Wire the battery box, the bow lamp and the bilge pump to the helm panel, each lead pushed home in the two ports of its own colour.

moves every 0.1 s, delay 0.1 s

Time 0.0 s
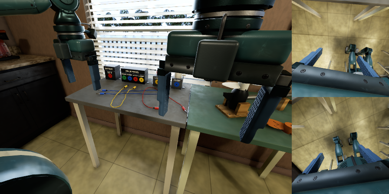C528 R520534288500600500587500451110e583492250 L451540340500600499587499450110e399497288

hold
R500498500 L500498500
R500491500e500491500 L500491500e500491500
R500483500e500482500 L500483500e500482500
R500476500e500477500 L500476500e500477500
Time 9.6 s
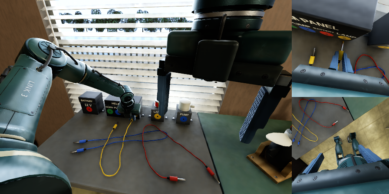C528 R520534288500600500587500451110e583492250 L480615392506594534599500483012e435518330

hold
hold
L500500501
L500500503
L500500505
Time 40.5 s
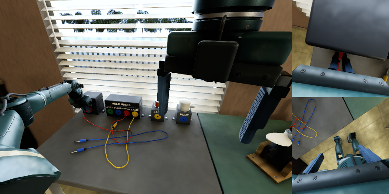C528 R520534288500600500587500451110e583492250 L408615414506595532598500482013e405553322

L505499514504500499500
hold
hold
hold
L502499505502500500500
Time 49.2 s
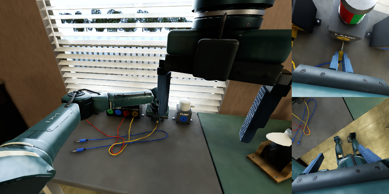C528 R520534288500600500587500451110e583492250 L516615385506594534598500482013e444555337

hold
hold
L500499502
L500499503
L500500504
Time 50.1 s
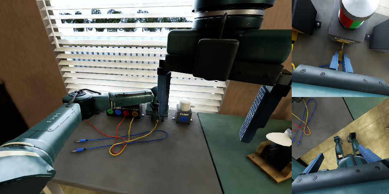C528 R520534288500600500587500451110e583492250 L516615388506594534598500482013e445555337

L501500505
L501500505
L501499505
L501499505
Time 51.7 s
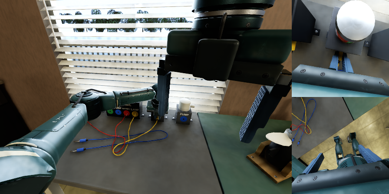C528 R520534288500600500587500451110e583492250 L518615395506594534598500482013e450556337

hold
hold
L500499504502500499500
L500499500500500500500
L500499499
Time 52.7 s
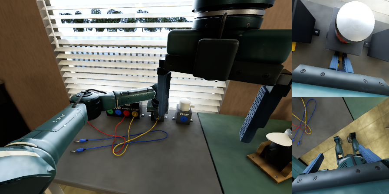C528 R520534288500600500587500451110e583492250 L518615394506594533598500482018e450556337

L499500500
hold
hold
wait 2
L500498500500499500500
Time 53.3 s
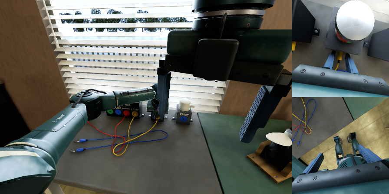C528 R520534288500600500587500451110e583492250 L518615394506594533598500482032e450556337

L499491497500496500500
L498482493500492500500
L491478489500487500500
L483478486500482500500e486488500
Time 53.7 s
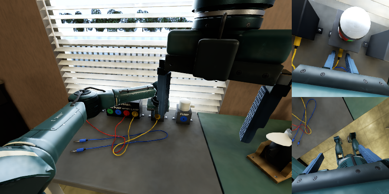C528 R520534288500600500587500451110e583492250 L516609392502594534600500493032e448554337

L473486486500480500500e480491499
L466495486500480500500e476495498
L462501487499480500500
L462501487499480500500
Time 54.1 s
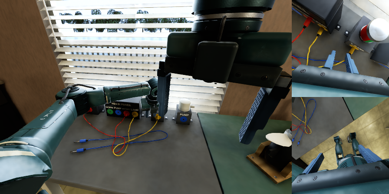C528 R520534288500600500587500451110e583492250 L503605386492594533598500522032e438551336

L462501487500480500500
L461501487500480500500
L461501487500480500500
L461501486499480500500
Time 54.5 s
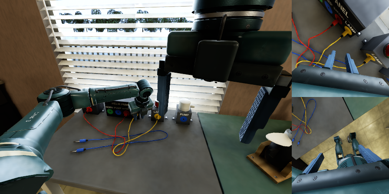C528 R520534288500600500587500451110e583492250 L489606381485594531589500546032e429552334

L461501486499480500500
L461501487500480500500
L462501487500480500500
L462501487500480500500
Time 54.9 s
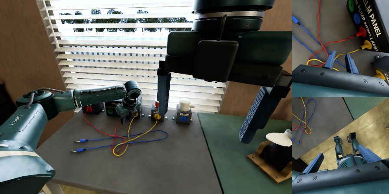C528 R520534288500600500587500451110e583492250 L470606375476594524569499572032e416552328

L461501486499480500500e477494487
L462502486499480500500
L461501487500480500500
L461501487500480500500
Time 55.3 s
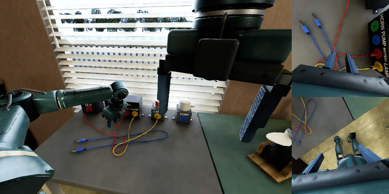C528 R520534288500600500587500451110e583492250 L454606370470594516545500589032e405550322

L461501487500480500500
L463502487499480500500
L464505488499480500500
L467509488500481500500
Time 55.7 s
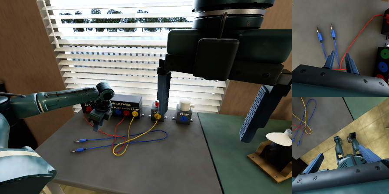C528 R520534288500600500587500451110e583492250 L438607364467594506517500598032e397549314

L469513489500480501500
L473516491500481501500
L478517493500484500500
L484515494500487500500
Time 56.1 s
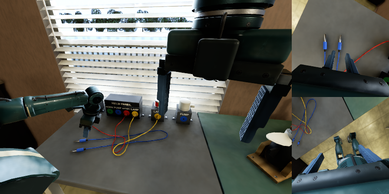C528 R520534288500600500587500451110e583492250 L427612361466594498493500600032e393549310

L491509497500492500500
hold
hold
hold
L500504500
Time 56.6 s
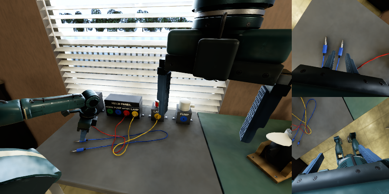C528 R520534288500600500587500451110e583492250 L424616359466594494484500599032e392549309

L499509500
L497512500
L497513500
L497512500
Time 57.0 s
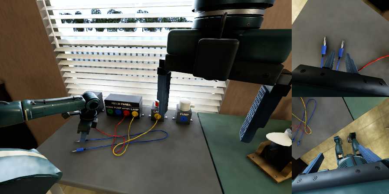C528 R520534288500600500587500451110e583492250 L423620359466594495484500599032e392549309

L498510500
L499506500
hold
hold
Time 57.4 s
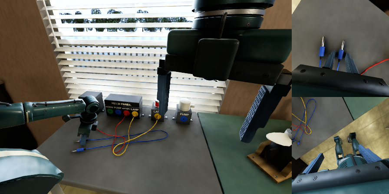C528 R520534288500600500587500451110e583492250 L423623359466594495484500599032e392550309

L500500500500501500468
hold
hold
hold
hold
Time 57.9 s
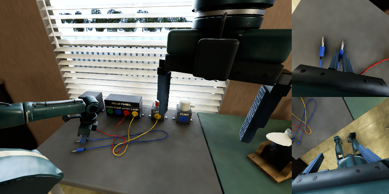C528 R520534288500600500587500451110e583492250 L423623359466594495485500599013e392550309

hold
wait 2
L500495501500504500500
L501489502500510500500
L503483503500515500500
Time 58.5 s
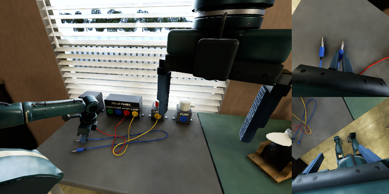C528 R520534288500600500587500451110e583492250 L423621360466594497491500600012e391549308

L504481504500518500500
L506483506500519500500
L508486508500520500500
L510490511500520500500
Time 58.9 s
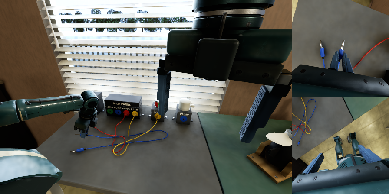C528 R520534288500600500587500451110e583492250 L425614362467594506519500598012e390548307

L512494513500520500500
L514497514500520500500
L515500515500519500500
L516501516500519500500
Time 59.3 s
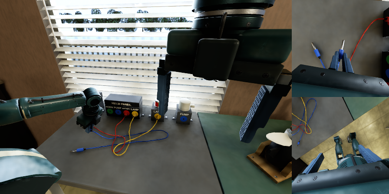C528 R520534288500600500587500451110e583492250 L431612368470594515546500589012e392549309

L516502516500520500500
L516501516500520500500e507499509
L516501516500520500500
L516500517501520500500
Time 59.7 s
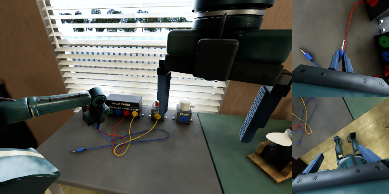C528 R520534288500600500587500451110e583492250 L438613375476594523569500572012e395549313

L515502516500520500500
L515501516500519500500
L517501516500520500500
L516501516500520500500
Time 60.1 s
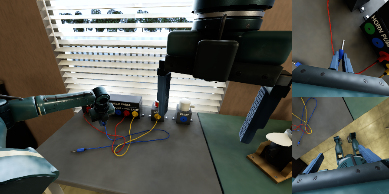C528 R520534288500600500587500451110e583492250 L444613382483594529587500549012e398550315

L515501515500519499500
L514501515500519499500
L513501515501520500500
L511501514501520500500
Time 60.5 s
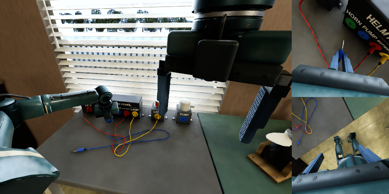C528 R520534288500600500587500451110e583492250 L450614387492594532597500526012e400551317

L509502513500520500500
L508502512500520500500
L508502512500519500500
L506501510500516500500
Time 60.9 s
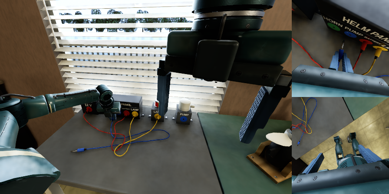C528 R520534288500600500587500451110e583492250 L454615393502594533600500494012e402552319

L504501508500513500500
hold
L501500501500503500500
L500500500
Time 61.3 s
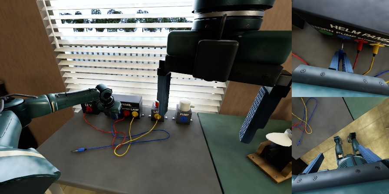C528 R520534288500600500587500451110e583492250 L455615395506594533598500482012e403552320

hold
hold
L500500502
L500500504
L501500505
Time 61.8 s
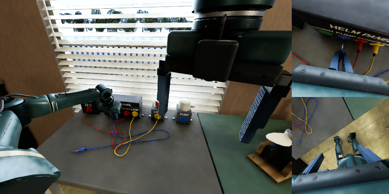C528 R520534288500600500587500451110e583492250 L455615396506594533598500481012e403552320

L501500505
L501500505e504496504
L501500505e503497502
L501499505
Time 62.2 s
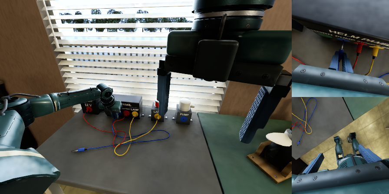C528 R520534288500600500587500451110e583492250 L456615398506594533598500482012e405552322

L501501506
L501500505501500500500
L501500505
L501500506
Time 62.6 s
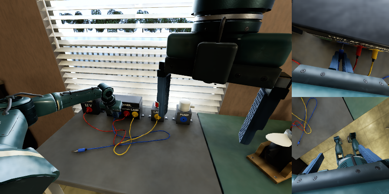C528 R520534288500600500587500451110e583492250 L456616400506594533598500482012e407553323

L502500507
L502500507
L502500507501500500500
L502499507
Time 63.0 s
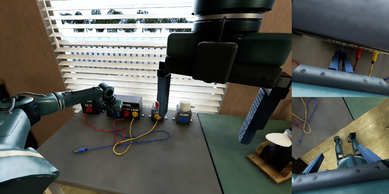C528 R520534288500600500587500451110e583492250 L456616402506594533598500482012e408553324

L502499508502500500500
L502499510
L502499511
L503499512
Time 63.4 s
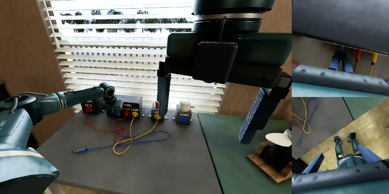C528 R520534288500600500587500451110e583492250 L456616403505594533598501482012e409553325

L503499513
L503499513
L503499512503500498500
hold
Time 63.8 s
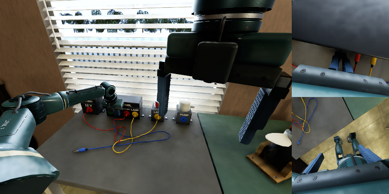C528 R520534288500600500587500451110e583492250 L457616405505594532598501482012e411554326

L502498509
hold
hold
L501499504502500500500
L501500500501500500500
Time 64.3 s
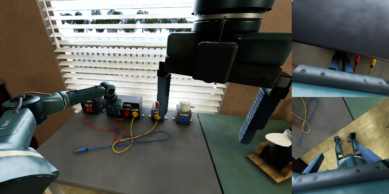C528 R520534288500600500587500451110e583492250 L457616405506594532598500482012e411554326

L500500499500500500500
hold
L501500499
hold
L501500499500500500520
hold
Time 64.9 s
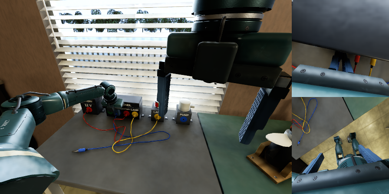C528 R520534288500600500587500451110e583492250 L457616404506594532598500482013e411554325

hold
hold
hold
hold
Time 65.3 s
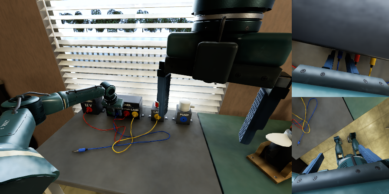C528 R520534288500600500587500451110e583492250 L457616404506594532598500482032e410554325

L499499500500499500500
L499493497500495500500
L499486493500490500500
L498480490500486499500
L495480487500482500500
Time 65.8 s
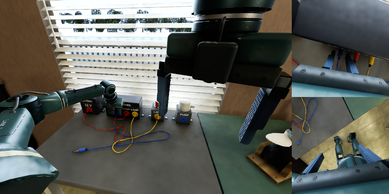C528 R520534288500600500587500451110e583492250 L456612402503594533600500492032e409552324

L493485483500480500500
L492491480500480500500
L490496477500481500500
L488499476500480500500
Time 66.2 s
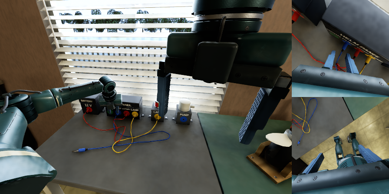C528 R520534288500600500587500451110e583492250 L454606396495594533599500516032e406551322

L488501476500480500500
L488502475499480500500
L488502475499480500500
L488501476500481500500
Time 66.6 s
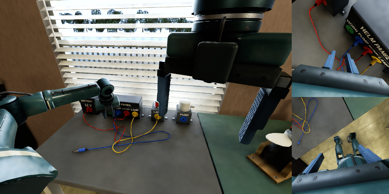C528 R520534288500600500587500451110e583492250 L449606386485594530590500543032e401550318

L488501476500481500500
L489501475500480500500
L489501475500480500500
L488501475500480500500
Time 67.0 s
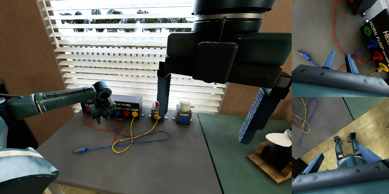C528 R520534288500600500587500451110e583492250 L443606374476594524572500570032e396549314

L488501476499480500500
L488502476499480500500
L489502476500481500500
L489503476500481500500
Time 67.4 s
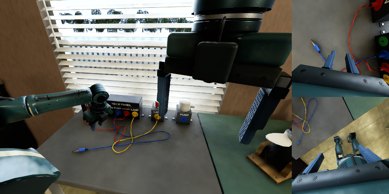C528 R520534288500600500587500451110e583492250 L439607366471594517552500586032e394549311

L489504477500480500500
L489506479500480500500
L491509480500481500500
L491510481500480500500
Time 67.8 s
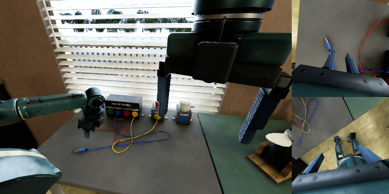C528 R520534288500600500587500451110e583492250 L434609355467594508522500597032e390548307

L492512482499480500500
L492514484499481500500
L494513487500484500500
L495510491500488500500
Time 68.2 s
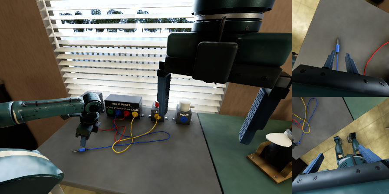C528 R520534288500600500587500451110e583492250 L430614348466594498494500600032e389548305

L498506495500493500500
hold
hold
hold
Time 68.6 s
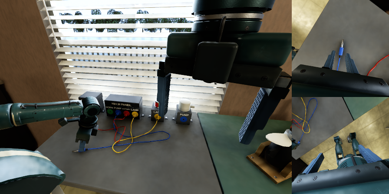C528 R520534288500600500587500451110e583492250 L429616346466594495486500599032e389548304

L499504500500499500500
L498509500
L497512501500498500500
L497513501
L497512500500498500500
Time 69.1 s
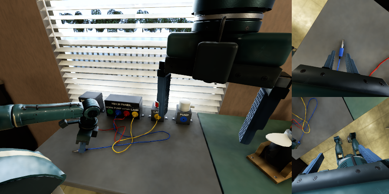C528 R520534288500600500587500451110e583492250 L428620346466594494483500599032e389548305

L498511500
L499506500
hold
L500501500500500500468
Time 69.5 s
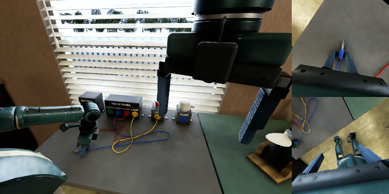C528 R520534288500600500587500451110e583492250 L428623346466594494482500598032e389549305

hold
hold
hold
hold
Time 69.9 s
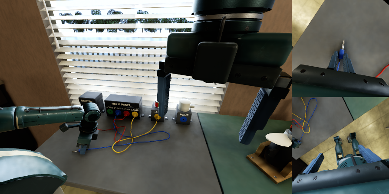C528 R520534288500600500587500451110e583492250 L428623346466594493482501598014e389549305

hold
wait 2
L501492500501503500500
L503482500501506500500
L509472498500511500500
